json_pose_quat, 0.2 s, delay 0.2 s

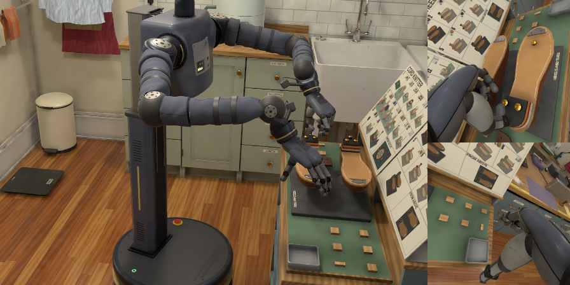R 633 -437 229, 0 0 -100, 100 -5 0, 96, tips 15 -12 123, 21 106 124, 4 106 125, -13 107 122, -28 104 102. L 569 -31 188, 1 0 -100, -86 50 -1, 13, tips 17 -27 106, 17 -67 108, 6 -44 74, -10 -40 66, -21 -39 60. Base. Camera 877 -1618 923, -36 82 -44, 91 41 3
{"right": {"position": [0.633, -0.437, 0.229], "rotation": [0.000, -0.724, -0.690, 0.000], "gripper": 0.096, "thumb": [0.015, -0.012, 0.123], "index": [0.021, 0.106, 0.124], "middle": [0.004, 0.106, 0.125], "ring": [-0.013, 0.107, 0.122], "little": [-0.028, 0.104, 0.102]}, "left": {"position": [0.569, -0.031, 0.188], "rotation": [0.002, -0.498, 0.867, -0.003], "gripper": 0.013, "thumb": [0.017, -0.027, 0.106], "index": [0.017, -0.067, 0.108], "middle": [0.006, -0.044, 0.074], "ring": [-0.010, -0.040, 0.066], "little": [-0.021, -0.039, 0.060]}, "base": [0.000, 0.000, 0.000]}

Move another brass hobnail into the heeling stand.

{"right": {"position": [0.633, -0.438, 0.229]}, "left": {"position": [0.568, -0.028, 0.187], "rotation": [0.002, -0.497, 0.868, 0.001], "gripper": 0.014, "index": [0.017, -0.067, 0.107]}}
